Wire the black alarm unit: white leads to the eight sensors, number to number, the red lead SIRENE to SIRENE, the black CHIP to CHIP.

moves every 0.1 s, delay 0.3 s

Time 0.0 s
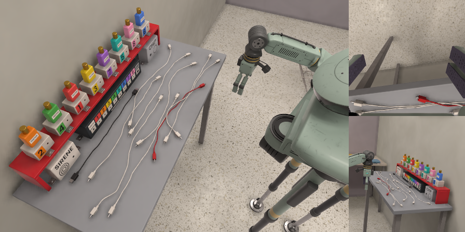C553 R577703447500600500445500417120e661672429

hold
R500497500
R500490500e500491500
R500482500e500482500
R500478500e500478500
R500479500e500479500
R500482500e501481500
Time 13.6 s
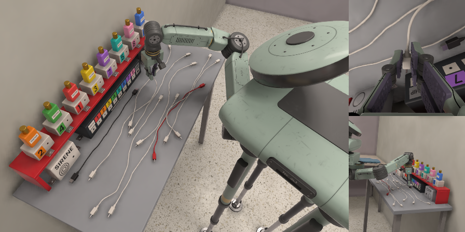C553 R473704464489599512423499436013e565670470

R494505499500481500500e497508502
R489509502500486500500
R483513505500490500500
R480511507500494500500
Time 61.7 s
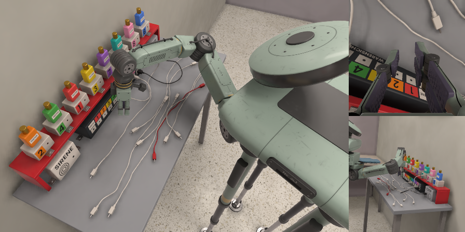C553 R446700407484599497519500402025e526664461

R486500464499482500500e472503482
R485500464500481500500e472502480
R485500465500481500500
R486499465500482501500
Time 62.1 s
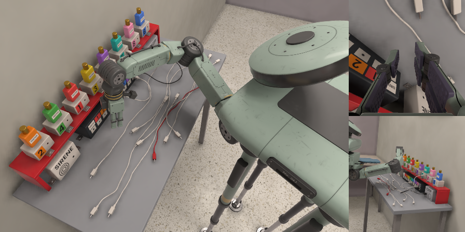C553 R441700394486599494542501409025e513665454

R486500464500481501500
R486501465500482500500
R485503465500481500526e476503473
R486507465499481501500e479504475
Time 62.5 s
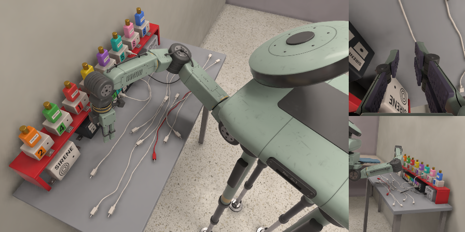C553 R434700376489599490569500427025e501666445

R488510467499482501500
R490512472500488500500
R492512478500494500500
R496507487500497501500
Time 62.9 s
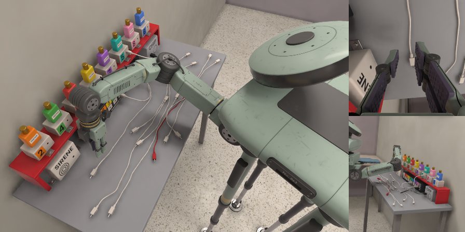C553 R428701363492599488585500447026e490668433

R499502496
hold
hold
R500506500499500500474
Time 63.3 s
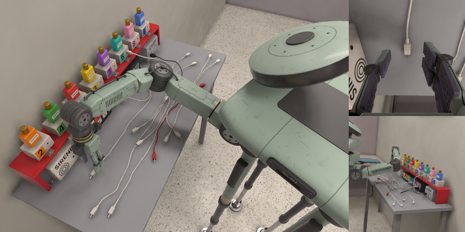C553 R424706351494599486592500461051e484671425

R500513500
R500519501e501506505
R500521500500501500500
R500518500
